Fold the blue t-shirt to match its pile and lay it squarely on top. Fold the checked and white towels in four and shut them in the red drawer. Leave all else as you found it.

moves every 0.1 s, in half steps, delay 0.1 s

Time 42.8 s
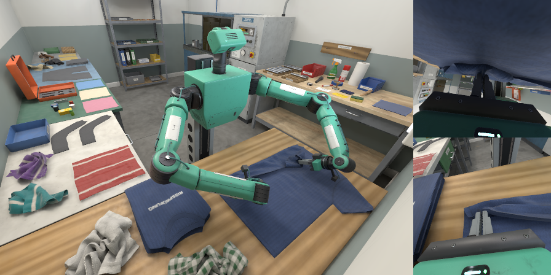C535 R535679402454558567582500557005e471620371 L643678444453557567418500443004e666610494

R500500500500500500500 L506498492e490496478
Le495502490
L499498502
hold
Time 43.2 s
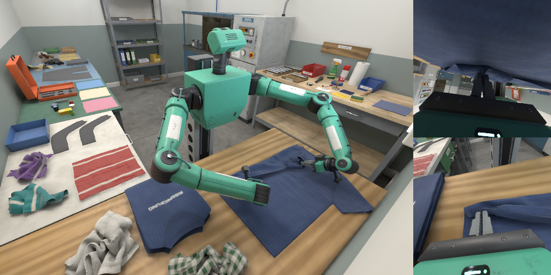C535 R535679402453557567582500557005e472618371 L644678442453557567418500443004e665608490

hold
R499498502500500500516 L499498502500500500515
hold
hold
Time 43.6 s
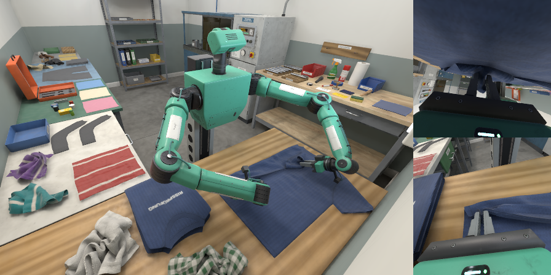C535 R535679402453557567582500557018e472618371 L644678442453557567418500443019e665608490

hold
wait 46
R500498503500500500520 L500498503500500500520
hold
hold
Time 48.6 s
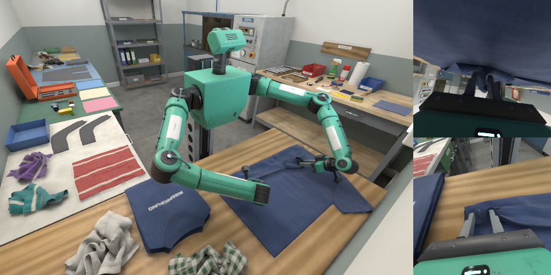C535 R535679402453557568582500557041e472618371 L644678442453557567418500443035e665608490

hold
R500498500498500499504 L500498500500500500505
R505490491 L505490491498500499500
R515480479495500496506 L512480479495500496506
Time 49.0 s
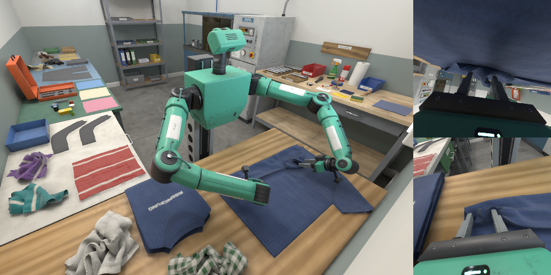C535 R535679402453558567582500557044e472618371 L644678442453557567418500443044e664609490

R524470465490498494500e520470496 L522470468490500494500
R530466455485498490500e526448494 L527464462485500490500
R531464451479500485500e518444494 L527464462480500486500
R530466452476500482500e505454497 L523468467476502482500
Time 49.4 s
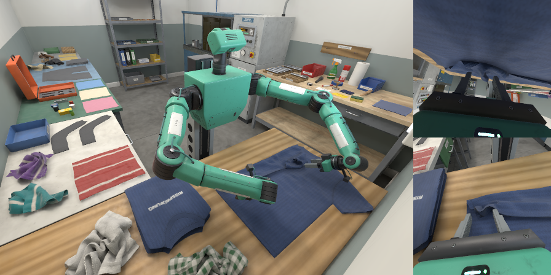C535 R541673394456565562582500558050e475612370 L649672435456565562418500443050e663605488

R528468455473500482500 L522472468474502481500
R528470455473500482500 L519472469473500482503
R527470452473500482500 L522470468473500482500e504464511
R527470452474500481500 L520470470473500482500e504464511
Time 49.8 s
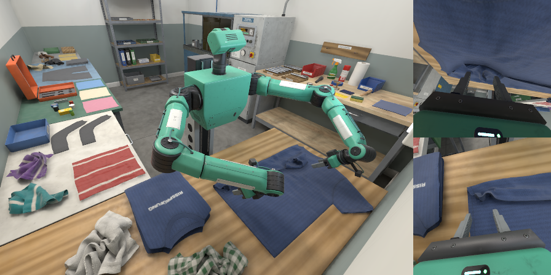C535 R547667384466581548582500557050e475603369 L654666428466580549418500443053e665598490

R529468454474500481500 L520472470473500482500
R529470454473500482500 L520472470475500484500
R524474463478500486500 L516474475479500485500
R518480473485500490500 L513482482485500490500
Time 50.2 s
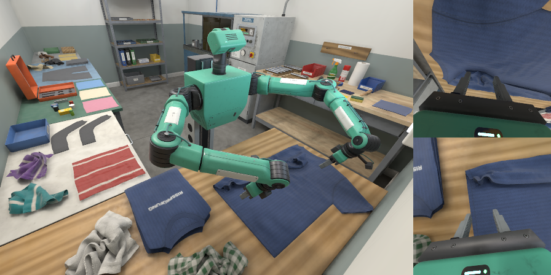C535 R553661374477592532582500557050e474598369 L658661421477591533418500443053e666591494

R509490487492500494500 L505490491492500494500
hold
R499498502
hold
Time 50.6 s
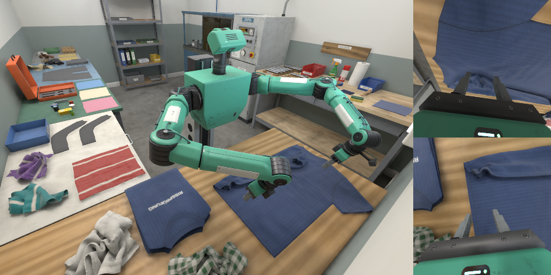C535 R555659371480594528582500557050e474596369 L659659419481594529418500443053e666589495

hold
hold
R497498503
L499498504
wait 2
